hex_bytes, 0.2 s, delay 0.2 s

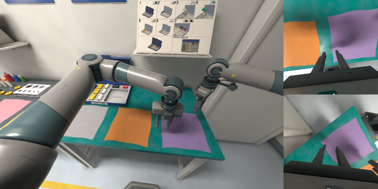R 337 442 387, 3 100 -3, -77 1 -64, 42. L 112 468 289, 0 100 3, 99 0 -10, 42. Base. Head 6 40. Camera 548, 0 65 76, 100 0 0

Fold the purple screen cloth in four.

75C8628587F77F79B5AB377C90A823800800800AC6800800800800800
